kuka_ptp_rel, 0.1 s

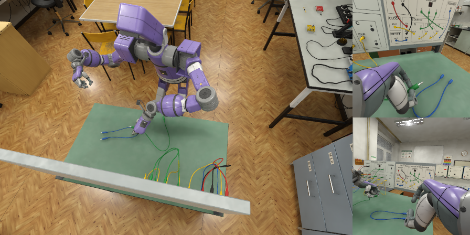R joints 15 45 52 118 105 -81 -2, 380 -345 230, 22 62 -75, 88 20 42, 9, tips 18 30 106, 18 65 108, 6 43 74, -10 40 66. L joints 127 41 -115 123 43 -46 125, 492 3 110, -3 -57 -82, -99 -11 11, 0, tips 19 -35 107, 19 -55 108, 7 -45 63, -10 -43 56. Torso joints 432. Base. Camera 791 440 1018, -44 -22 -87, -37 93 -4

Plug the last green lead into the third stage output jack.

R: PTP_REL {A1 0.06, A2 0.06, A3 -0.16, A4 -0.08, A5 -0.05, A6 0.07, A7 -0.01}
R: GRIP(9.0)
L: PTP_REL {A1 -0.02, A2 -0.04, A3 -0.03, A4 -0.15, A5 0.08, A6 0.11, A7 -0.08}
L: GRIP(0.0)
SET_base({forward 3.9, left -1.3, turn_left -0.56})
